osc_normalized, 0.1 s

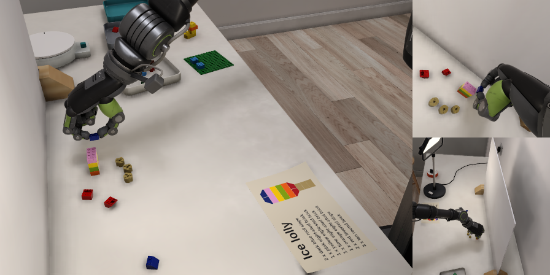R 675 -66 58, 4 0 -100, 100 2 4, 6, tips 19 34 97, 22 62 97, 7 50 63, -12 46 57, -26 44 53. Camera 581 559 520, -13 -78 -61, -98 18 -1

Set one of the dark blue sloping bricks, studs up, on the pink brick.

[0.029, 0.020, -0.025, -0.002, -0.013, -0.014, 1.00, 0.000, 0.000, 0.000, 0.000, 0.000, 0.000, 0.000, 0.000, 0.000, 0.000, 0.000, 0.000, 0.000, 0.000, 0.000]
